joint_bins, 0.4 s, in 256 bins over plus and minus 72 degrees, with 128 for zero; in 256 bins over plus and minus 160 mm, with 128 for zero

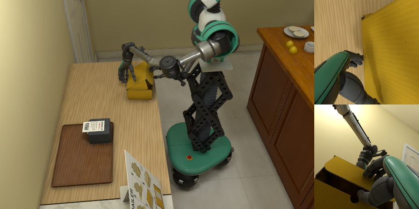R joints -11 16 -53 95 48 61 -51, 354 20 993, 97 17 -18, 19 -1 98, 36, tips 15 23 124, 21 72 125, 4 77 124, -11 75 120, -27 74 109. L joints 68 16 -77 73 59 -86 -6, 496 56 979, -17 57 -81, -47 67 57, 96, tips 15 12 123, 22 -109 123, 4 -106 125, -13 -107 122, -28 -105 102. Torso joints 397. Base. Camera 474 1592 2126, -7 -75 -66, -100 9 0

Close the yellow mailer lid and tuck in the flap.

117 126 134 143 146 109 112 95 128 127 128 128 128 128 127 129 129 127 127 130 128 129 128 127 130 129 131 127 129 131 255 128 128 128 127 129 129 128 128 128 128 128 128 128 128 128 128 128 128 128
